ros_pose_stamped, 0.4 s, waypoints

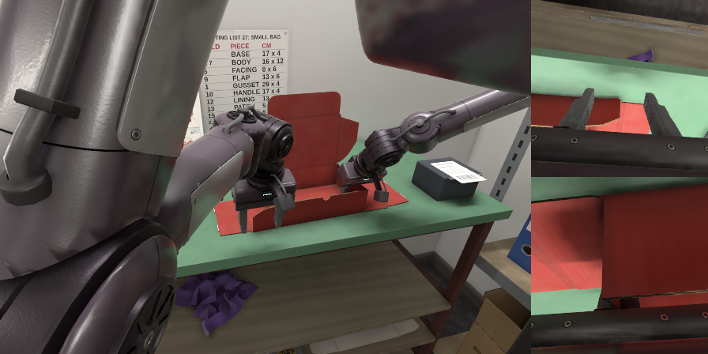R 470 -114 18, 57 2 -82, -2 100 1, 3. L 311 170 71, 22 1 -98, -3 100 0, 62. Base. Camera -144 271 434, 85 -21 -48, -24 -97 0
right_pose: {position: {x: 0.4701, y: -0.1142, z: 0.0184}, orientation: {x: -0.011, y: 0.955, z: 0.006, w: 0.297}}
right_gripper: {position: 0.0026}
left_pose: {position: {x: 0.3112, y: 0.1696, z: 0.0707}, orientation: {x: -0.016, y: 0.994, z: 0.002, w: 0.110}}
left_gripper: {position: 0.0617}
base: {forward: 0.0000, left: 0.0000, turn_left: 0.000}

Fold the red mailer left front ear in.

right_pose: {position: {x: 0.4658, y: -0.1148, z: 0.0071}, orientation: {x: -0.015, y: 0.954, z: 0.005, w: 0.298}}
right_gripper: {position: 0.0000}
left_pose: {position: {x: 0.3069, y: 0.1717, z: 0.0523}, orientation: {x: -0.017, y: 0.994, z: 0.003, w: 0.106}}
base: {forward: -0.0001, left: -0.0001, turn_left: 0.000}
